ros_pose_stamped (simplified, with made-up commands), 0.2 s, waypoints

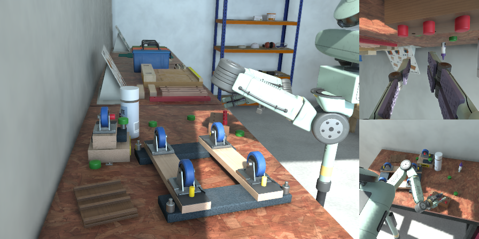R 424 -461 119, 76 -54 -36, 58 82 0, 30. Base. Camera 863 976 513, -14 -94 -31, -99 14 3
pose: {position: {x: 0.4241, y: -0.4610, z: 0.1191}, orientation: {x: 0.250, y: 0.785, z: -0.171, w: 0.541}}
gripper: {position: 0.0300}
base: {forward: 0.0000, left: 0.0000, turn_left: 0.000}

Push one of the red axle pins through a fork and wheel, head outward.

pose: {position: {x: 0.4119, y: -0.4901, z: 0.1010}, orientation: {x: 0.209, y: 0.759, z: -0.166, w: 0.594}}
base: {forward: 0.0005, left: 0.0000, turn_left: 0.000}
